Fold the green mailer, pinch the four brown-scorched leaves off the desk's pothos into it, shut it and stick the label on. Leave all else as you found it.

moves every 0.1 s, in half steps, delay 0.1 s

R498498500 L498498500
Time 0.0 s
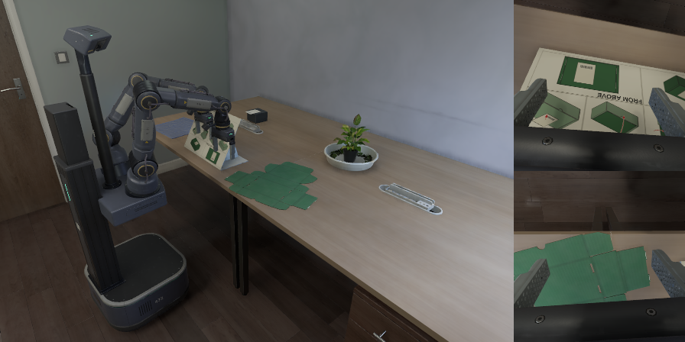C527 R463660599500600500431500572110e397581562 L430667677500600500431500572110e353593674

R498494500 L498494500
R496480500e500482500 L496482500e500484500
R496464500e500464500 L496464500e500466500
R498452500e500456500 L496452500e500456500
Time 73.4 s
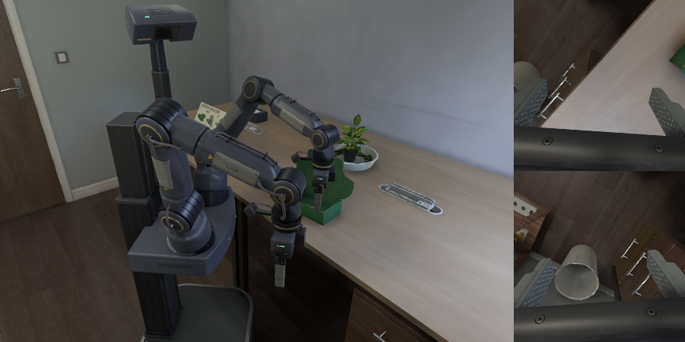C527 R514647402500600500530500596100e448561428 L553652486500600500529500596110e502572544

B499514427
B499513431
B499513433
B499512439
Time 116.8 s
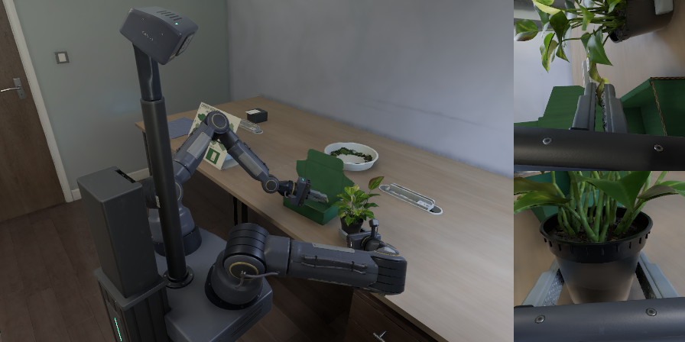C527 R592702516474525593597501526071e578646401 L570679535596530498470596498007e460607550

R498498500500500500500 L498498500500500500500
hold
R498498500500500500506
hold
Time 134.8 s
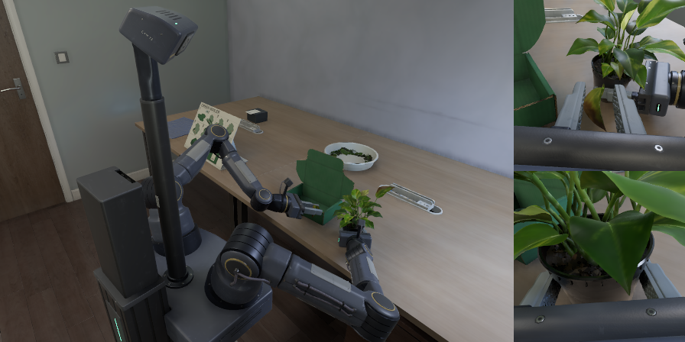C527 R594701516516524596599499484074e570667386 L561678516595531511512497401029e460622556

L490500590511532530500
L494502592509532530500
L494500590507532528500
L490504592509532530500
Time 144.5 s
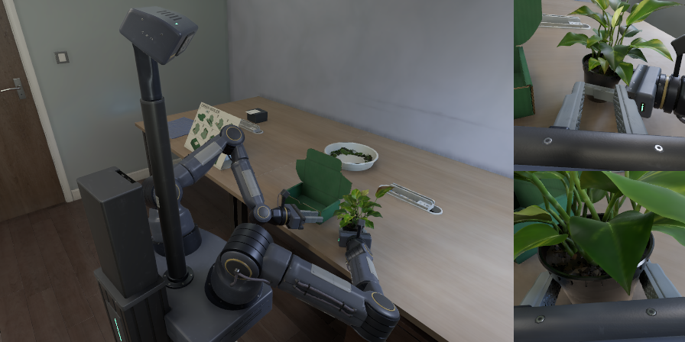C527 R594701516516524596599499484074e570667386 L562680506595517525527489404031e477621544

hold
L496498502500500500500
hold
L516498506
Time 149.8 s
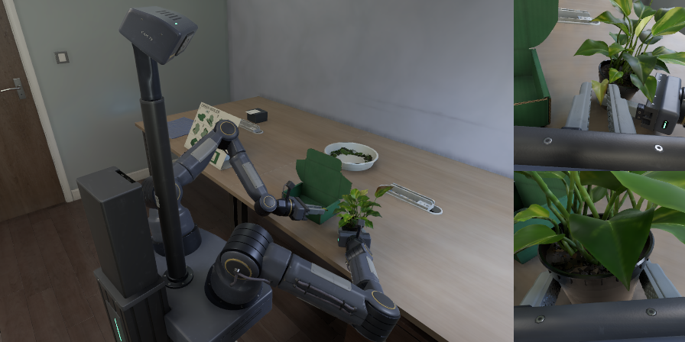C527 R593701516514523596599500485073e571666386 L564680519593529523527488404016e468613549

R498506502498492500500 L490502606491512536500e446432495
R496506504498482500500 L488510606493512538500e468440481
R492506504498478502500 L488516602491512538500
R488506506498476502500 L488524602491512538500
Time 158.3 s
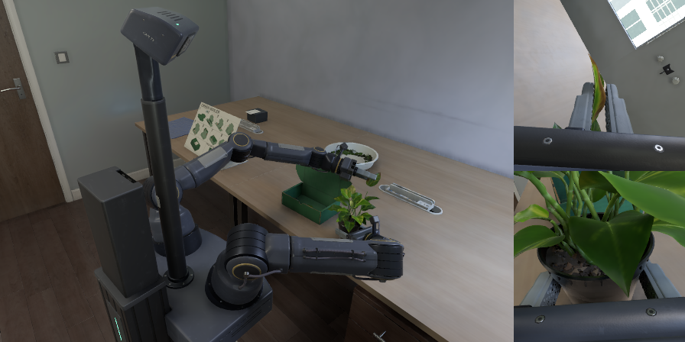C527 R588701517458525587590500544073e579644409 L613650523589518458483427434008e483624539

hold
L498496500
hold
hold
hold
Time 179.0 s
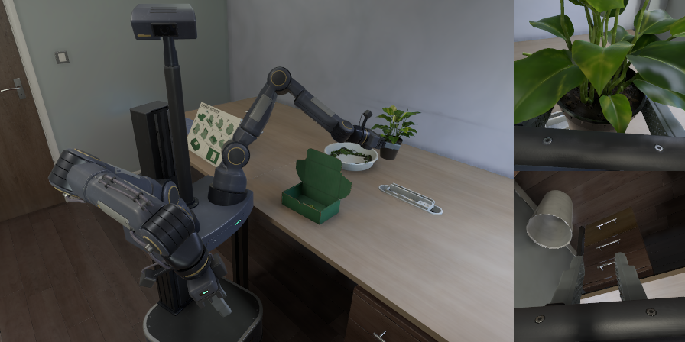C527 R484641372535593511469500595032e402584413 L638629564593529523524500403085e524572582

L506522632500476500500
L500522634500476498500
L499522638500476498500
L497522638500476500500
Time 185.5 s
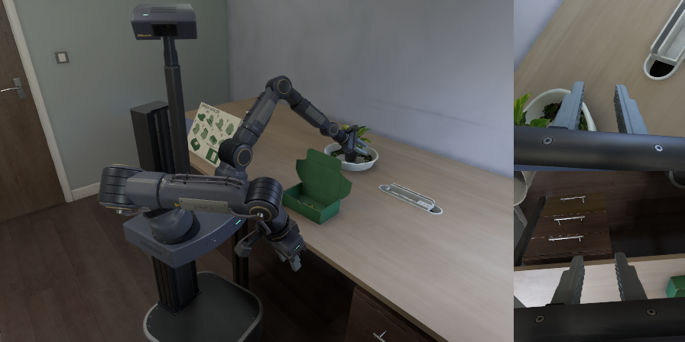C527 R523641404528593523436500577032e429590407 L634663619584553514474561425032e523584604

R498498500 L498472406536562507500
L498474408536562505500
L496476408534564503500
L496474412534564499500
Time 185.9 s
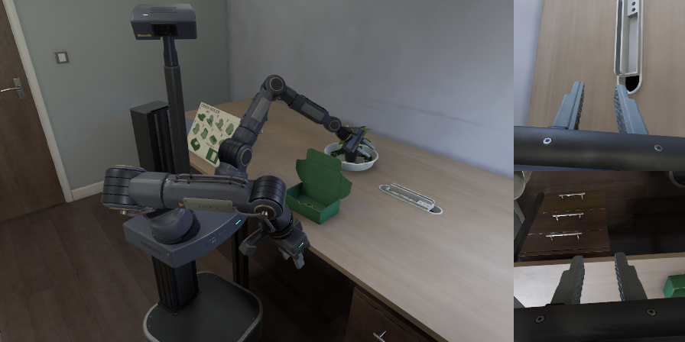C527 R524641404529593524435500576032e430590406 L634658599581558490443574464032e518586611

L492476410534564497500e503542532
L490476408534564495500e512540524
L486478412534562493500e518536516
L482480412532562493500
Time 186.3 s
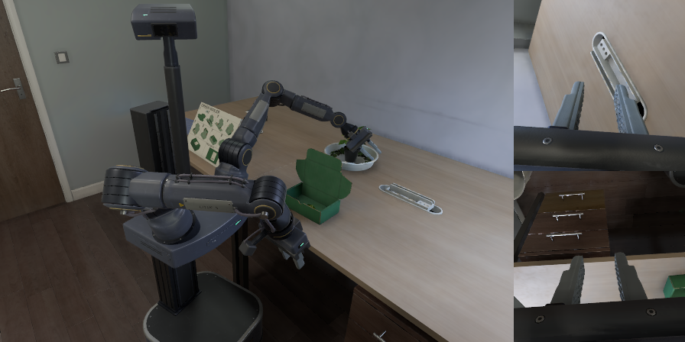C527 R524641404529593524435500576032e430590406 L633654582573562471438578508032e518594618

L476480412532564491500
L472482415530564489500
L468482413530564487500
L466486415530564485500e532524489
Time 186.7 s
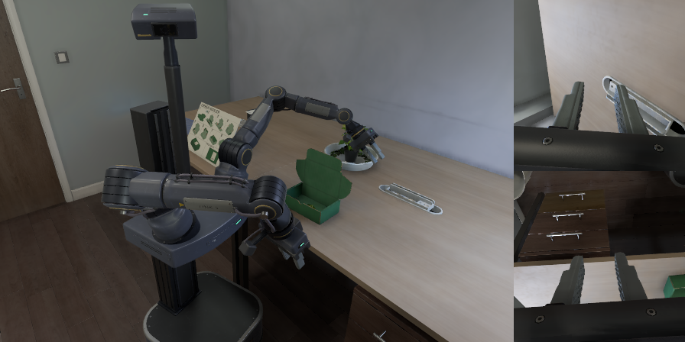C527 R524641404529593524435500576032e430590406 L629650563559567455458573553032e523600618

L462486417528566483500e534524487
L457488423526564482500e532520485
L451488423526566482500e532514481
L449490423526566482500e534512475
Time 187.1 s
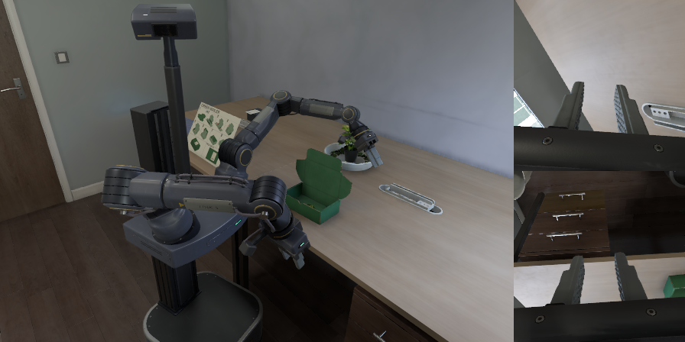C527 R524641404529593524435500576032e430590406 L621646542541573445505559581032e529604616

L447490425524566480500e537510471
L445490427522568480500
L445492429520566482500
L447492427518566480500
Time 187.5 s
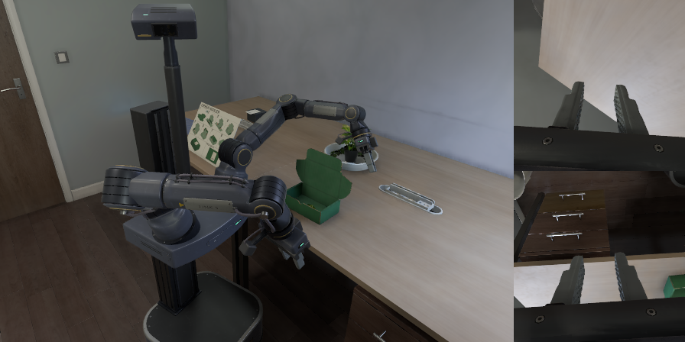C527 R524641404529593524435500576032e430590406 L610645526523579443552539576032e536606610

L447492429518566480500e539510455
L445490431518568480500
L447490431516568482500
L447492431514568482500
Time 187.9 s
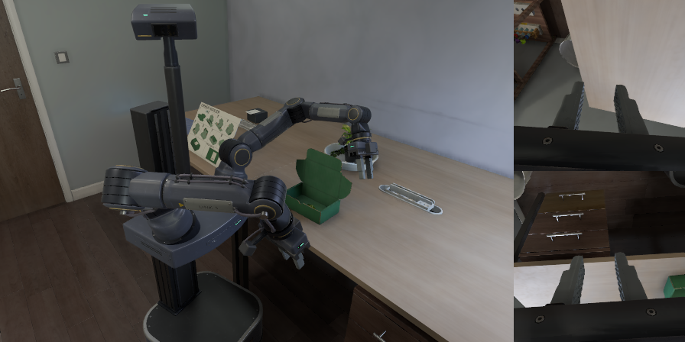C527 R524641404529593524435500576032e430590406 L598643510507585447588520544032e545607600

L445492429514568482500e537506431
L447492431512568482500e537506423
L447492431512570484500e532504417
L451492437510564486500e526502418
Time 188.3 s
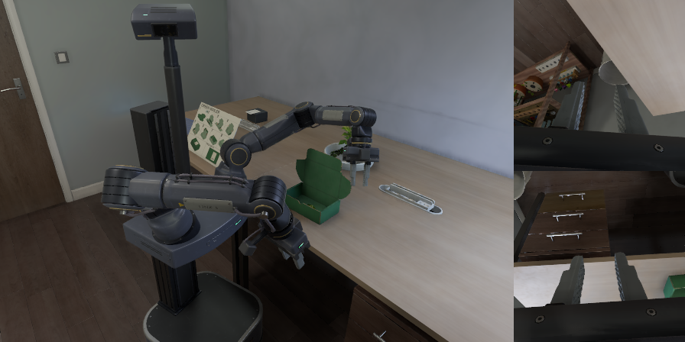C527 R524641404529593524435500576032e430590406 L587642495493590457600505495032e552608586

L471494463506536492500e513502452
hold
hold
hold
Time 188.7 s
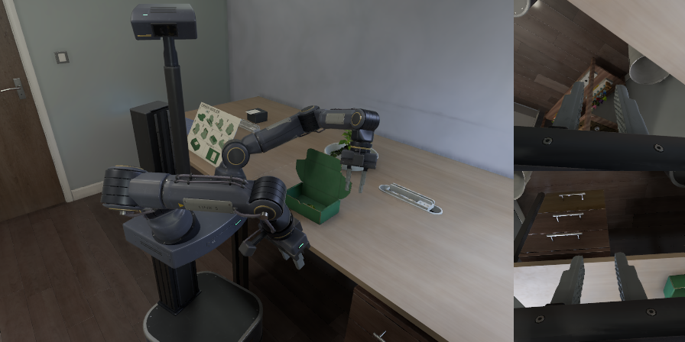C527 R524641404529593524435500576032e430590406 L581641486487593465594500466032e556608575

B500499501
B500496507
B500490519
B500483532
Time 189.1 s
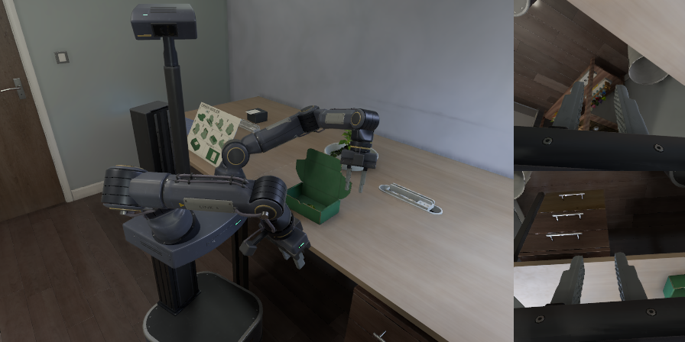C527 R524641405529593524435500576032e430590406 L581641487487593464594500467032e555608575

B500476544
B500471554
B501466563
B501463570
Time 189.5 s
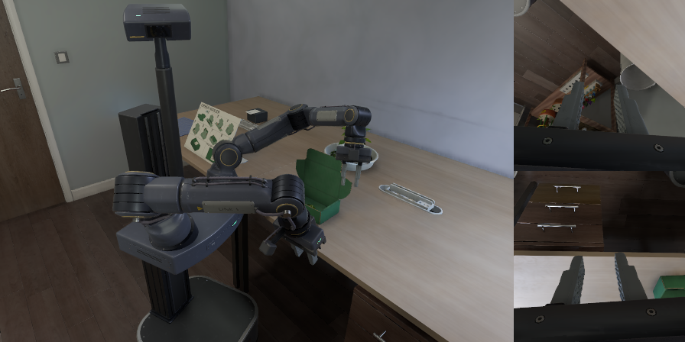C527 R533641408526593528426500567032e440590398 L579641497492593463598500479032e542608582

B501461573
B501460576
B502460576
B502461574
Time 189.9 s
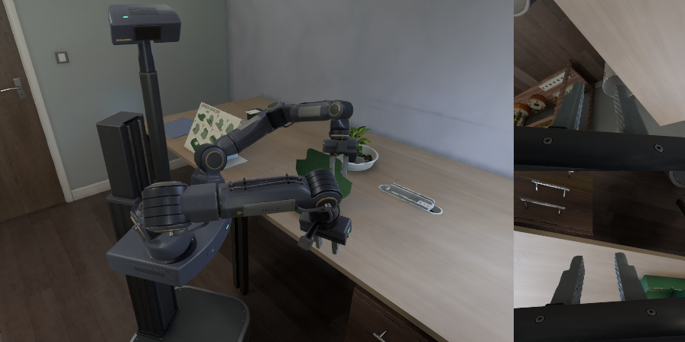C527 R548641417519593533413500549032e459590387 L573641514500593462600500501032e519608589

B501464567
B500467561
B500472553
B500478543
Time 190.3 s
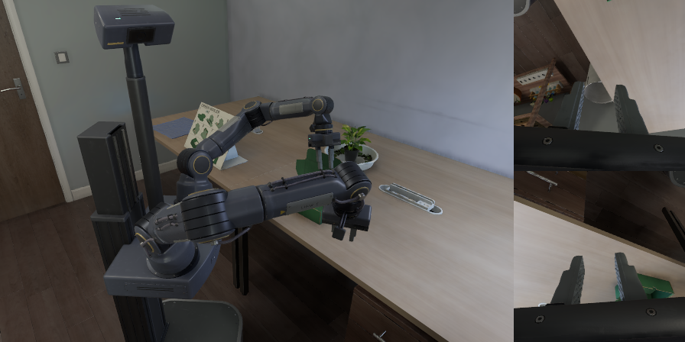C527 R560641429512593536405500530032e479590381 L565641529508593463598500522032e496608590

B500484531
B500490519
B501496509
B503498509
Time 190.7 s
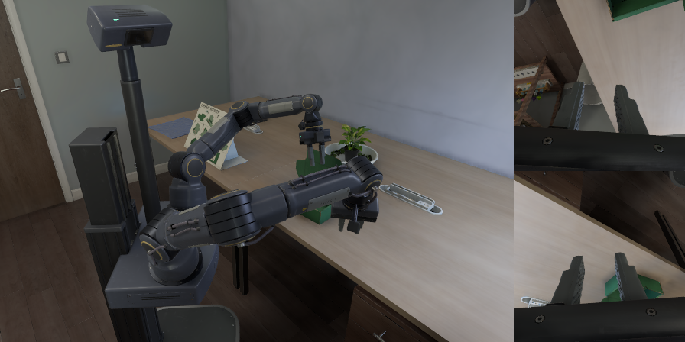C527 R565641435508593537402500520032e489590379 L559641535512593464595500532032e484608590

B506496519
B510493532
B513491543
B517489554
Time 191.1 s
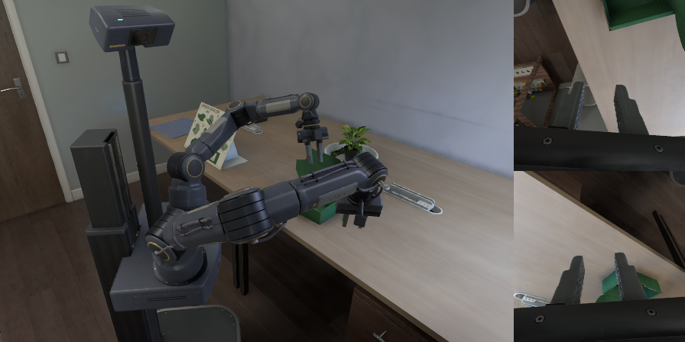C527 R569641442506593537401501515032e497590382 L558641542514593465593500537032e481608591

B520487562
B522486570
B523485575
B523485576
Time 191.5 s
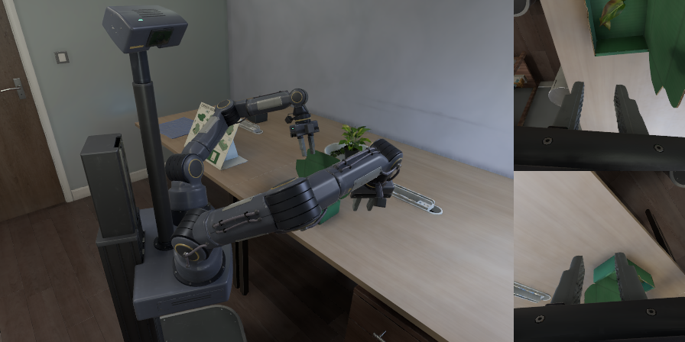C527 R582641465499593538400500496032e523590392 L553641561520593468585500553032e467608595

B523485575
B523486573
B522486569
B520487564
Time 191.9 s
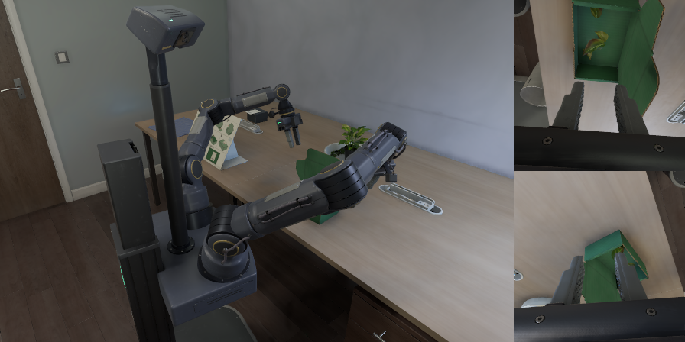C527 R592641496490593536404500474032e550590412 L541641583527593474570500571032e450608597

B518489556
B515491547
B511492536
B506495522
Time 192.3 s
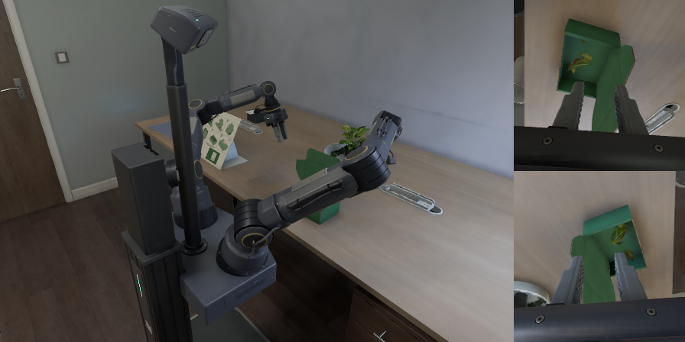C527 R594641521484593534410500457032e568590431 L530641598531593479557500582032e437608596

B503498510
hold
hold
hold
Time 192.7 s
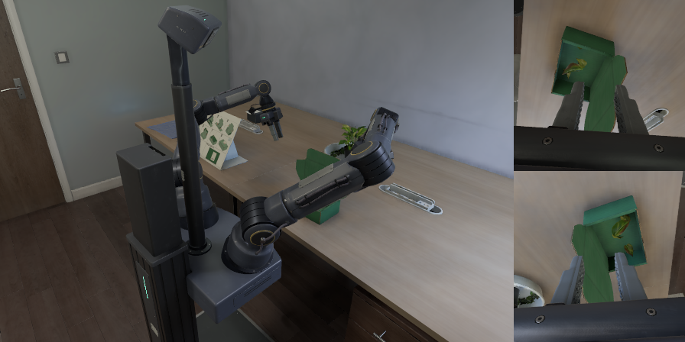C527 R594641527483593533412500453032e571590436 L526641601532593480553500585032e434608595

hold
Le498480492
Le496456480
Le496444474
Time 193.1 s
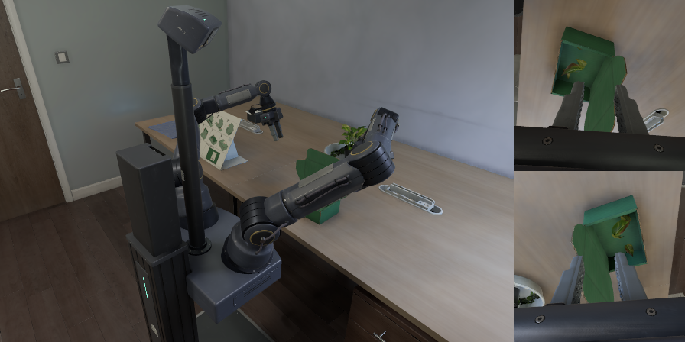C527 R594641527483593533411500453032e571590436 L526641601532593480553500585032e434606594

Le501446472
Le503444468
Le507450468
Le511454468
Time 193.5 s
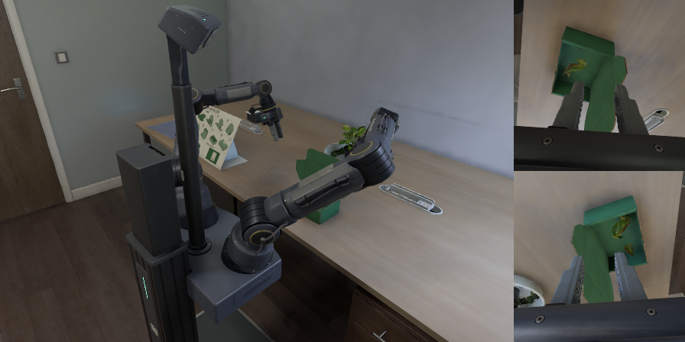C527 R594641527483593533411500453032e571590436 L526641601532593480553500585032e433594588

Le513458468
L498498498e515460468
Le517464468
Le519468468
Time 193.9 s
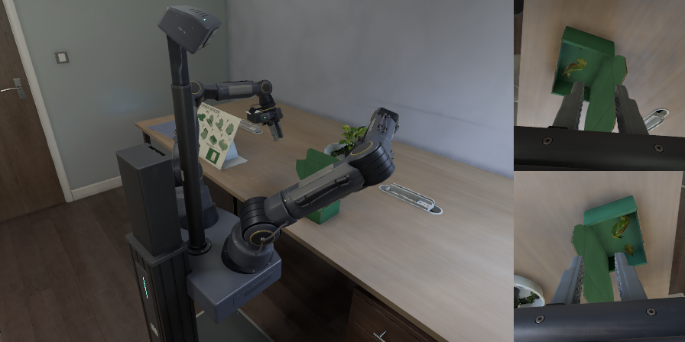C527 R594641527483593533411500453032e571590436 L526641601532593480553500585032e436584581

Le521470470
Le523472470
Le523476472
Le523478472
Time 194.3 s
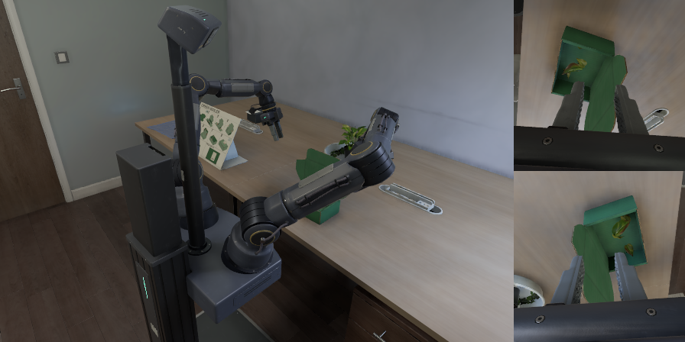C527 R594641527483593533411500453032e571590436 L526641600532593480553500585032e440577574

Le525480472
Le524482474
Le522486476
hold
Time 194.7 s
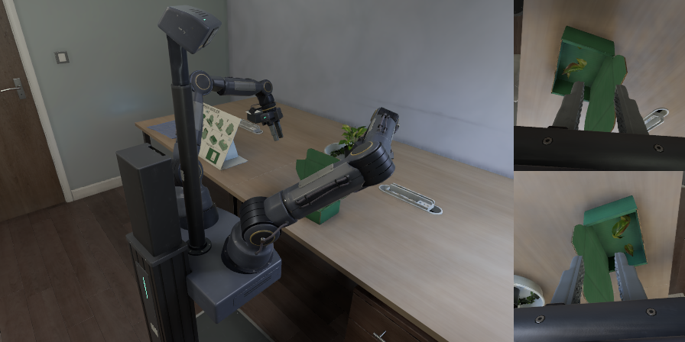C527 R594641527483593533411500453032e571590436 L526641601532593480553500585032e444572568

hold
hold
Re496494504
Re486480510
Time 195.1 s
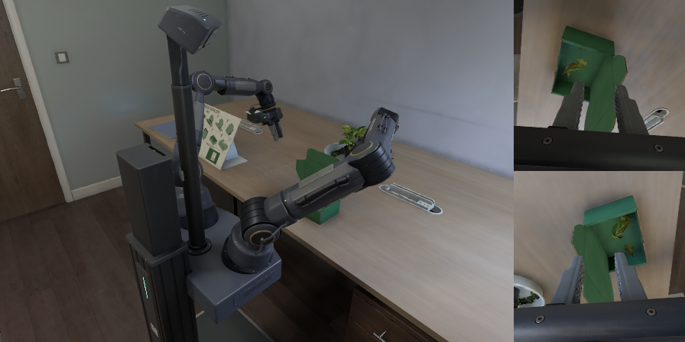C527 R594641527483593533411500453032e571590436 L526641600532593480553500585032e446571566

Re478468514
Re474464518
Re472466519
Re474470520
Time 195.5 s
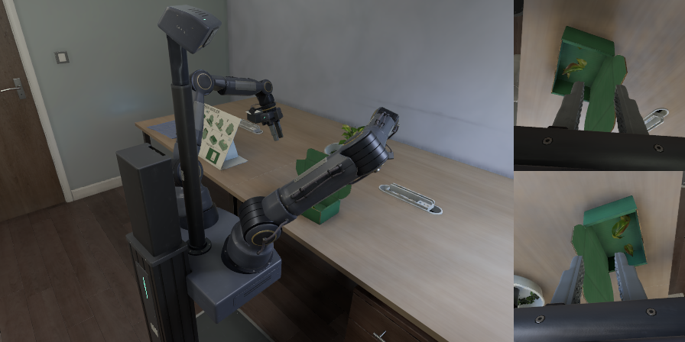C527 R594641527483593533412500453032e567584438 L526641600532593480553500585032e446571566

Re474472522
Re476476522
Re476478524
Re478480524
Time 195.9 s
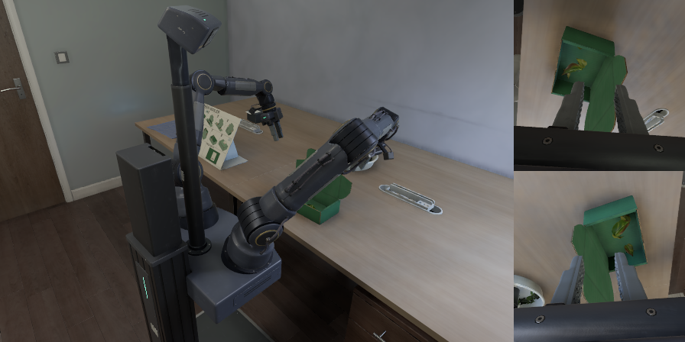C527 R594641527483593534411500454032e561578442 L526641600532593480553500585032e446572566

Re478480524
Re480482524
hold
hold
